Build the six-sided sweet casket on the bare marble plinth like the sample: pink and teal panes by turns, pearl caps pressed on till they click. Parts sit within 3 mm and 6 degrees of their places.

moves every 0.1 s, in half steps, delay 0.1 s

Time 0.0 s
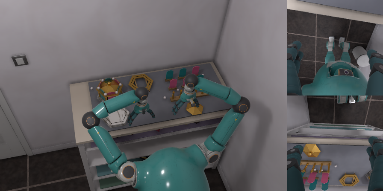C549 R564845527500600501405500468126t500425646i512574647m488574647e631814508 L500863520501600500595499531126t500575645i512426647m488426647e434821488

hold
R500494500e500488487 L500494500e499506509
R501480497e496464463 L501480497e498510520
R501464496503500501500e495442447 L501464497503500501500e502504525
R501450496e489432442 L501450497e506492523
R501448497e490436459 L501446497e508484516
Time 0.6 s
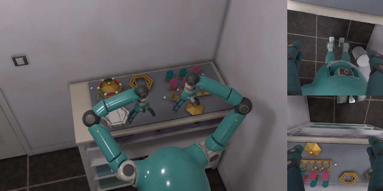C549 R564839527499600502405500468126t500425646i512574647m488574647e630807501 L500857520500600501595499531126t500575645i512426647m488426647e434822491

R502452499e495448480 L500454500e506478511
R500458500e499452490 L500458500e506474504
R500458500502500499500e499452492 L500456500e507472502
R500458500e500452494 L500458500e506472500
R499464503500500500500e499454496 L501466502e506476500
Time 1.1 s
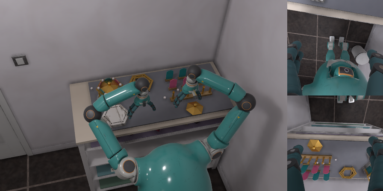C549 R565826526500600503405501468126t500425646i512574647m488574647e629791494 L500843520500600501595499531126t500575645i512426647m488426647e436815493

R497478505498500501500e499456498 L499478504e504484499
R498494507497500499500e499472503 L497496505497500499500e501502504
R500504506497500499500 L499506504e499508504
L499506503e499510504
hold
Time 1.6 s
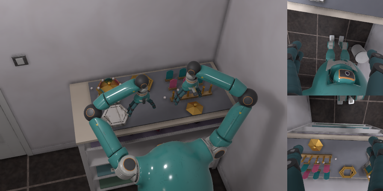C549 R564823528501600500405501468126t500425646i512574647m488574647e628783495 L500841521501600500595499531126t500575645i512426647m488426647e437813494

hold
hold
hold
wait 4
Rt500502500i500498500m500498500 L473502490500492500500e475486475
Rt500511500i500489500m500489500e500502500 L445504481500482500500e449472441
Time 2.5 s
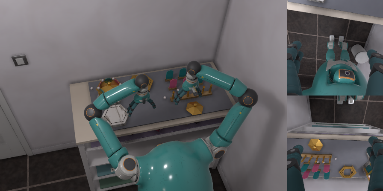C549 R564822527500600501405500468126t500425646i512574647m488574647e628782494 L500840520501600500595499531126t500575645i512426647m488426647e437813494

Rt500512500i500488500m500488500 L422506469500472500500e433466415
Rt500510499i500489499m500489499 L410508465500468500500e433468400
Rt500507499i500490499m500490499 L405506462500468500500e436480397
R500500500t500506500i500489500m500489500 L405508462500468500500e442504410
Rt500506500i500488500m500488500 L406508464500466500500e448516416
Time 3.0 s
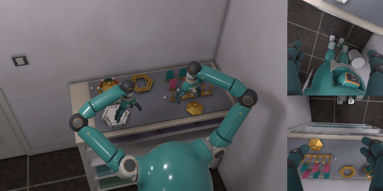C549 R564822527500600501405500468102t500439645i512558647m488558647e628783494 L479842512501600500584499554126t500575645i512426647m488426647e421806471

Rt500506500i500487500m500487500 L404510465498466501500e455520418
Rt500508500i500488500m500488500 L406508464499466503500
Rt500508500i500488500m500488500 L406508464501466502500
R500500500t500509500i500488500m500488500 L404510465500466500500
Rt500509500i500488500m500488500 L406508464500468500500
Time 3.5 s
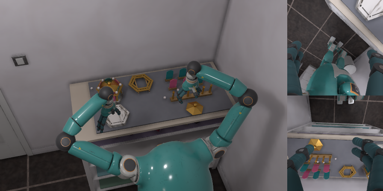C549 R564822527500600501405500468074t500449646i512540647m488540647e628783494 L453845502500600500563500578126t500575645i512426647m488426647e409812448

Rt500509500i500489500m500489500 L415508467498472501500
Rt500509500i500495500m500495500 L432506474499476503500
Rt500512500i500496500m500496500 L461504486499486503500
Rt500512500 L488500496
Rt500504499i500496499m500496499
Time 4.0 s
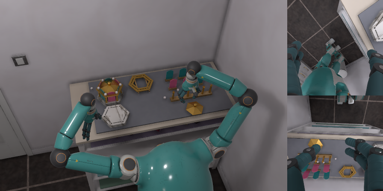C549 R564822527500600501405500468047t500463646i512528647m488528647e628783494 L433847495500600500543500590126t500575645i512426647m488426647e405817432

Rt500517495i500485496m500485496
Rt500503500i500498500m500498500
Rt500516496i500490498m500490498 L500500500
Rt500496502i500507502m500507502 B504499505
B515498518
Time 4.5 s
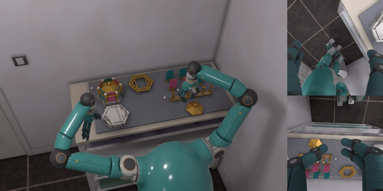C549 R564822527500600501405500468024t500478644i512519645m488519645e628783494 L433846495500600500543501590126t500575645i512426647m488426647e405817432

B529496536
B542494551
B549494559
B550494560
B544494553
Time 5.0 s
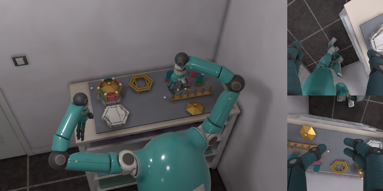C549 R547822547500600501411500455034t500474645i512525647m488525647e615783523 L422846495499600500529501596126t500575645i512426647m488426647e404817429

B533496540
B518498522
hold
hold
hold
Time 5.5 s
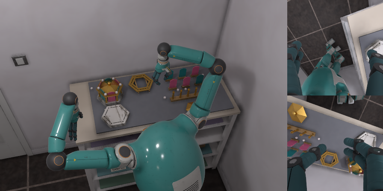C549 R529822562500600500417501444034t500474645i512525647m488525647e600783547 L412847495500600499517501599126t500575645i512426647m488426647e402817427

hold
hold
hold
hold
hold
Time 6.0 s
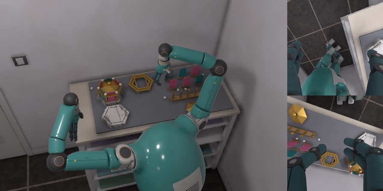C549 R530822561500600501417500444034t500474645i512525647m488525647e601783546 L412847495500600499517501599126t500575645i512426647m488426647e403817426

hold
hold
R501500502
R506498504501502502500
R512494511501504504500
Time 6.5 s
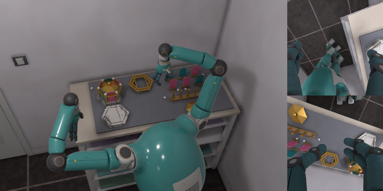C549 R530822561500600501417500444034t500474645i512525647m488525647e601783546 L413846494500600499517501599126t500575645i512426647m488426647e403817426

R519492519502504506500e520506497
R528490526503506508500e528508495
R537488534503508508500e537514496
R545488540503510509500e544520498
R553490543502512512500e549526500
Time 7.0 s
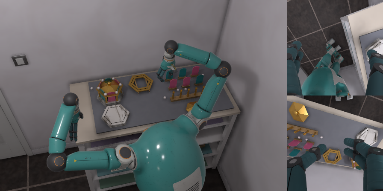C549 R537820567494600503414496448034t500474645i512525647m488525647e608785546 L413846494500600500517500599126t500575645i512426647m488426647e403817426

R558496546500512513500e554532503
R561502549499510515500e553538507
R562508551499508515500e552544510
R560518552496508514500e548552516
R553526552494506513500e543556521
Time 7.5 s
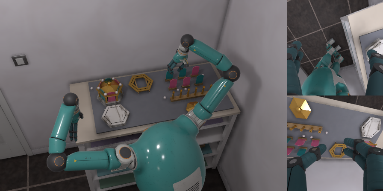C549 R552820580481598503411484457034t500474645i512525647m488525647e622795547 L413846494500600500517500599126t500575645i512426647m488426647e403817426

R544536550494502513500e537558528
R535544547491498511500e528560533
R523552543491496510500e517560539
R509554539490492508500e508558544
R495556535491488505500e497554547
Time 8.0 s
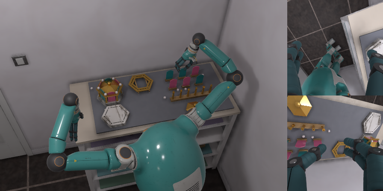C549 R562830593469595495414470460034t500474645i512525647m488525647e631812556 L413847494500600499517501599126t500575645i512426647m488426647e403817427

R483558531492486501500e486550551
R473556526493484498500e477546552
R463550521495482497500e470536550
R458548514494480496500e465530548
R456538508496480495500e463522542
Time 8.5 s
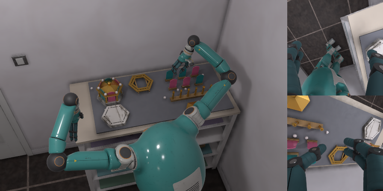C549 R557845601470594483420465450034t500474645i512525647m488525647e627825570 L413847494500600499517501599126t500575645i512426647m488426647e403817427

R456534507500482494500e460516539
R457528504502482493500e462508532
R462524500502484493500e465504527
R466518499502486493500e467498522
R472514499502488493500e472500518
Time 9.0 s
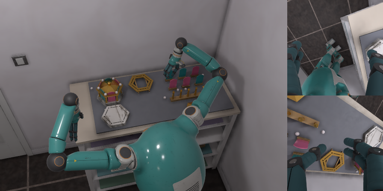C549 R545854602479595478428470437034t500474645i512525647m488525647e616829580 L413846494500600499517501599126t500575645i512426647m488426647e403817427

R478508499503490495500e480498511
R485510499e484500510
R491502499500496500500e491500505
R498500501500498500500e496498501
hold
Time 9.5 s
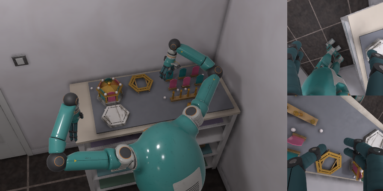C549 R540856602485596478433473431034t500474645i512525647m488525647e611828583 L413846494500600500517501599126t500575645i512426647m488426647e403817426

R502500499
hold
R502504499
R512516498505502496500
R525532494510502492500
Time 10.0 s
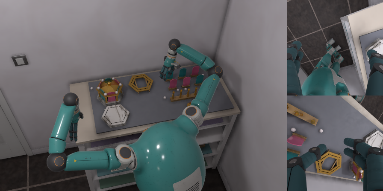C549 R540857602485596478433473431034t500474645i512525647m488525647e611828583 L413846494500600500517500599126t500575645i512426647m488426647e403817427

R539548491514502491500
R547558488517504488500
R547560488517504488500
R541556490516504490500
R530550494512502492500
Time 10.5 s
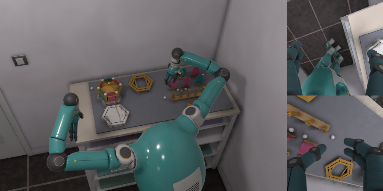C549 R551870600493599491429489431034t500474645i512525647m488525647e621827575 L413846494500600500517500599126t500575645i512426647m488426647e403817427

R516540497
R506522498
R502506499
hold
R500500500500502500500
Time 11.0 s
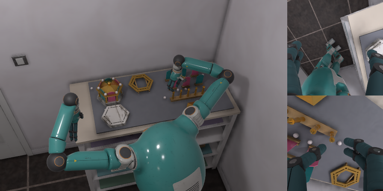C549 R555878599497600497428495431034t500474645i512525647m488525647e625826572 L413846494500600500517501599126t500575645i512426647m488426647e403817427

hold
hold
R500510506
R501522510
R502528512
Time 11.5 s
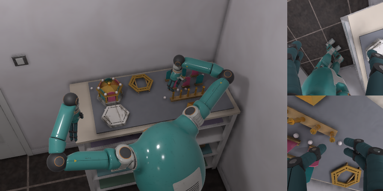C549 R555879600497600497427495431034t500474645i512525647m488525647e625826572 L413846494500600500517501599126t500575645i512426647m488426647e403817427

R504524511502498499500
R502514506
hold
hold
hold
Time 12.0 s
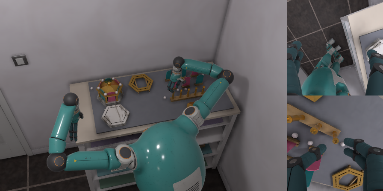C549 R555884602497600497428496431034t500474645i512525647m488525647e625827572 L413846494500600500517501599126t500575645i512426647m488426647e403817427

R500522500498502501500t500508500i500492500m500492500
R500544500t500511500i500488500m500488500
R500550500t500512500i500488500m500488500
R500540500t500501500i500498500m500498500
R500524500t500505499i500496499m500496499
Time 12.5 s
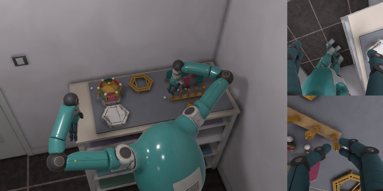C549 R555893602497600496427495431013t500484645i512514647m488514647e625829573 L413846494500600500517501599126t500575645i512426647m488426647e403817427

R500512500t500501500i500499500m500499500
Rt500504499i500496499m500496499
Rt500506498i500495498m500495498
Rt500499500i500499500m500499500
Rt500502500i500498500m500499500
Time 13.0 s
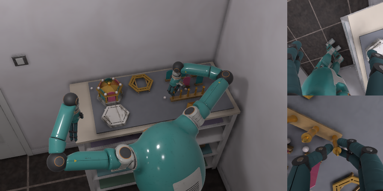C549 R555895602497600497427495431007t500487644i512512646m488511646e625830573 L413846494500600500517501599126t500575645i512426647m488426647e403817427

Rt500505498i500496499m500497499
Rm500496498
Rt500506498i500495498m500495498
Ri500494498
Rm500496499
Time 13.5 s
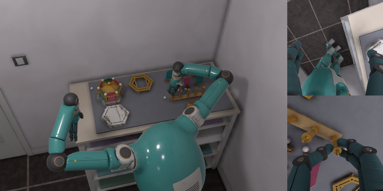C549 R555895602497600497427495431005t500488644i512512646m488510645e625830573 L413846494500600500517501599126t500575645i512426647m488426647e403817427

hold
R500496500t500506498
R500478500i500494498
R499460498m500496499
R490460495t500507498
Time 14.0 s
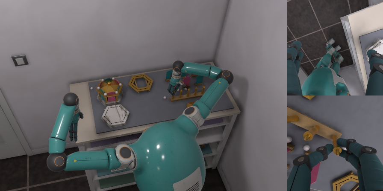C549 R555892602497600497427495431005t500488645i512511646m488510645e625829573 L413846494500600500517501599126t500575645i512426647m488426647e403817427

R477472493
R452484484
R428492476500498500500t500507497i500492497m500495499e457516540
R412498471e438522553
R402498466500498500500
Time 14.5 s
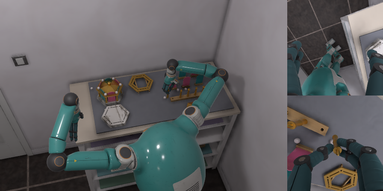C549 R543886597497600497428496431004t500489645i512511646m488509646e619831578 L413847494500600499517501599126t500575645i512426647m488426647e403817427

R399498464498498501500i500493498m500497499
R399498464498498501500t500505498i500494498
R399498464501498502500t500504498i500495498m500498499
R400498466501498502500t500503498i500495498m500499499
R399498464500498500500t500503499i500496499
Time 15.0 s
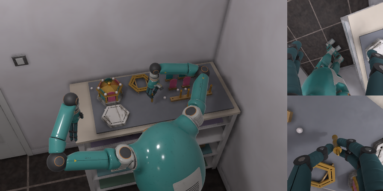C549 R515886588496600497429495430005t500489645i512511647m488509646e594838592 L413846494500600499517501599126t500575645i512426647m488426647e403817427

R399498464500496500500t500504498i500495498
R397498465t500507497i500493497m500497499e396500506
R400498466t500508497i500492497m500496499
R400496466501498502500
R399498464
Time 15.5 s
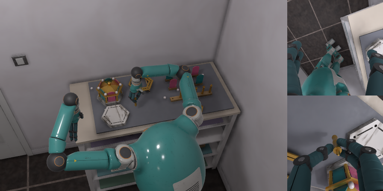C549 R488885578497600497431495428004t500489645i512511646m488509646e565840594 L413846494500600499517501599126t500575645i512426647m488426647e403817426

R400498466500498500500
R400500466500498500500t500507497
R399498464501498502500t500506497i500493497
R399498464501498502500t500506498m500497499
R400500466501498502500t500505498
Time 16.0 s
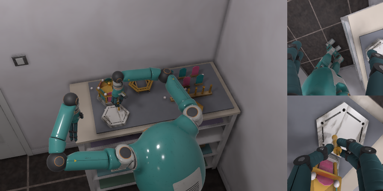C549 R460884568497600496432495427004t500489645i512511646m488509646e537839586 L413846494500600499517501599126t500575645i512426647m488426647e403817427

R402500468501498502500t500506498
R419498473501498502500
R440498480
R467500490i500494498
Rt500505498i500495498m500498499
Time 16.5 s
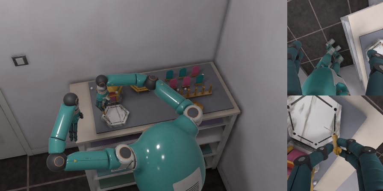C549 R439884560497600496433495426004t500489645i512511646m488509646e515837571 L412846494500600499517501599126t500575645i512426647m488426647e403817427

hold
Rt500504498
hold
R503506503501498502500
R506514506t500506498i500493498m500497499
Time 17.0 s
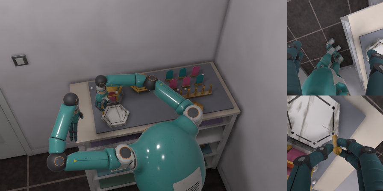C549 R438884560497600496433495426005t500488645i512511646m488509646e514837570 L413846494500600500517501599126t500575645i512426647m488426647e403817426

R506520506499500503500t500507497i500493497m500496499
R505520503499500503500t500508497
R503518501i500492497
R501520502t500507497i500493497
R500524500
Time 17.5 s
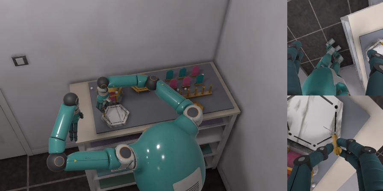C549 R439890561495600496434494425004t500489645i512511646m488509646e516840572 L413846494500600500517501599126t500575645i512426647m488426647e403817426

R500524500t500505498i500494498m500498499
R500522500t500505498m500497498
Rt500506498i500493498
Ri500492498m500496499
Ri500492497
R503506501
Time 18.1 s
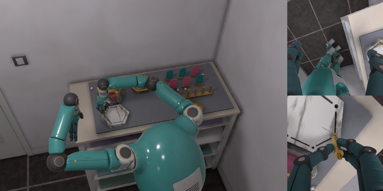C549 R439892561494600496434493425003t500489644i512511646m488509645e516842573 L413846494500600499517501599126t500575645i512426647m488426647e403817426

R501492502
R501474502
R500462500i500494498m500497499
R499460498
R499476498t500505498i500495498m500498499
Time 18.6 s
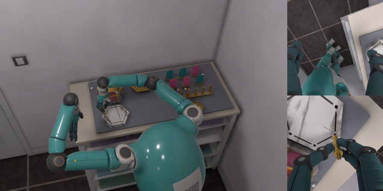C549 R439888561495600496434494425004t500489645i512511646m488509646e516840572 L413846494500600500517501599126t500575645i512426647m488426647e403817427

Rt500504498
Ri500496499m500499500
Rt500503499
R500502500t500505498i500495498m500498499
R502512499499500503500
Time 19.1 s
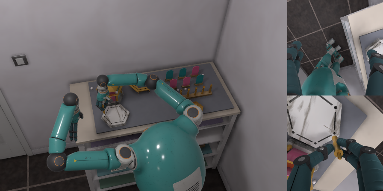C549 R439885561495600496434494425004t500489645i512511647m488509646e516838572 L413846494500600500517501599126t500575645i512426647m488426647e403817426

R502526499499500504500t500504499
R501530502m500499499
R500532500499500503500t500504498m500498499
R500534500t500504498
R500536500i500496499m500499500
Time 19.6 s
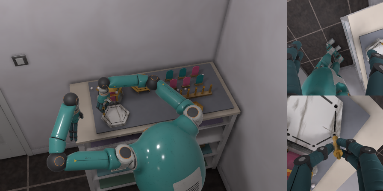C549 R439891561492600495434491425004t500489645i512511646m488509646e518842574 L413846494500600500517501599126t500575645i512426647m488426647e403817426

R500524500t500505498i500495498m500498499
Rt500506498i500493498m500496499
hold
hold
Rt500503499i500497499m500498500
R501504502t500500499i500501500m500501500
